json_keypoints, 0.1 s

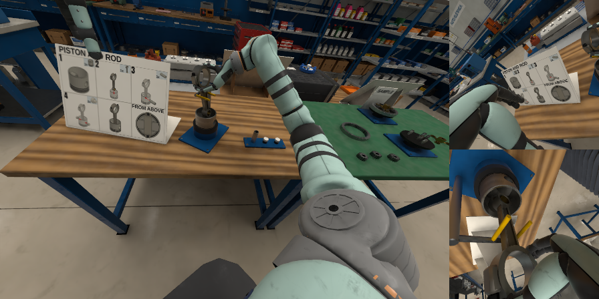R 619 -328 253, 91 39 -14, -38 63 -68, 65, tips 11 1 104, 18 78 105, 3 78 105. L 464 -58 397, 0 0 -100, -100 0 0, 81, tips 13 10 103, 18 -89 104, 3 -90 105. Base. Camera 160 -54 463, 50 -48 -72, -59 -80 11
{"right": {"points": [509.6, -374.5, 270.1, 634.8, -354.7, 281.6, 602.9, -301.1, 224.1], "thumb": [10.9, 0.7, 104.4], "index": [17.6, 78.0, 105.2], "middle": [3.2, 78.1, 105.5]}, "left": {"points": [464.5, -58.3, 517.2, 413.9, -58.1, 397.3, 514.5, -58.1, 397.1], "thumb": [12.7, 10.3, 103.3], "index": [17.8, -89.0, 104.3], "middle": [3.5, -89.5, 105.3]}, "base": [0.0, 0.0, 0.000]}

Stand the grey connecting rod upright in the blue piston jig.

{"right": {"points": [508.5, -375.3, 270.8, 630.7, -350.3, 278.5, 604.8, -306.1, 231.2], "thumb": [14.4, 33.6, 101.3], "index": [18.1, 56.2, 104.8], "middle": [1.2, 69.8, 105.2]}, "left": {"points": [463.8, -58.4, 517.6, 413.3, -58.2, 397.7, 513.9, -58.2, 397.5]}, "base": [-0.1, 0.0, 0.000]}
